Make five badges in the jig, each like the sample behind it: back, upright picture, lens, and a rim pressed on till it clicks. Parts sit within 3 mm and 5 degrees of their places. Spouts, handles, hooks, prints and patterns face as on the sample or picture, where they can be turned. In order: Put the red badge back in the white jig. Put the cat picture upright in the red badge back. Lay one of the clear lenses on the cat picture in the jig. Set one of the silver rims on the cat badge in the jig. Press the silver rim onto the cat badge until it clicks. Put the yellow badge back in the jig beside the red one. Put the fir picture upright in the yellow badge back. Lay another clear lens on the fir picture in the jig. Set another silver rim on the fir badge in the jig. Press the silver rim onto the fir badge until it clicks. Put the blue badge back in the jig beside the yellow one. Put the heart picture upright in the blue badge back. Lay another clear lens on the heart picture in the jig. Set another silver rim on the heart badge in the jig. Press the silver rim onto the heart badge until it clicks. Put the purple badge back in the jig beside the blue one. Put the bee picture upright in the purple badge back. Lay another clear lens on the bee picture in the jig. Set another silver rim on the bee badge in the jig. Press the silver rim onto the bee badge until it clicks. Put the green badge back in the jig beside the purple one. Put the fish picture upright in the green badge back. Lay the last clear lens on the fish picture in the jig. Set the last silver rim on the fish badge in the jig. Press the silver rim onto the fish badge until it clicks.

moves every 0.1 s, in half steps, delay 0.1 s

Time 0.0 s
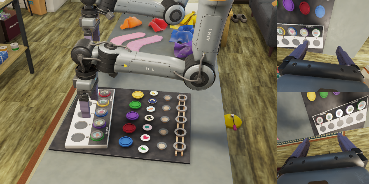C533 R449640554500600500485500401094e533611576 L455661471500600500485500401094e544618460

hold
B500495500
B500483500
B500468500
B500455500
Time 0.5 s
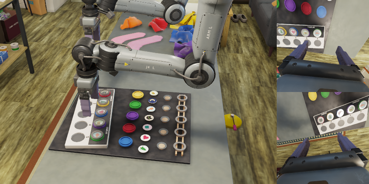C533 R450640558500600500485500401094e534611579 L455661475500600500485500401094e544618463

B500447500
B500445500
B500448500
B500457500
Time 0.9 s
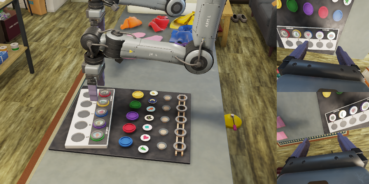C533 R454640581500600500485500401094e537611600 L459661499500600500485500401094e548618484

B500470500
B500486500
hold
hold
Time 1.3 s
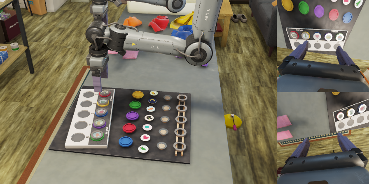C533 R455640593500600500485500401094e539611614 L461661510500600500485500401094e550618498

hold
hold
hold
hold
R500502500 L500502500
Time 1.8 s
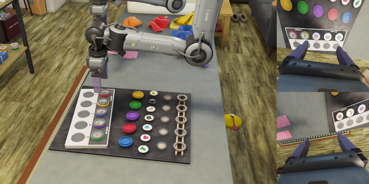C533 R455640592500600500485500401094e539611614 L460661509500600500485500401094e550618498

R500512500e500512500 L500512500e500512500
R500530500e500530500 L500530500e500530500
R502544499e500542500 L502544499e500542500
R500548500e502544499 L500548500e500544500
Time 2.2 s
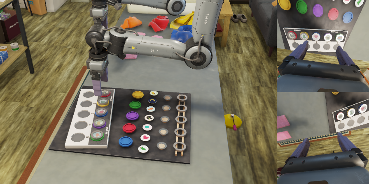C533 R455644592500600500485500401094e539614614 L460666509500600500485500401094e550621498

R500548500e502542499 L500548500e500542500
R500540500e500540500 L500540500e500540500
R500526500e496536501 L500526500e500538500
hold
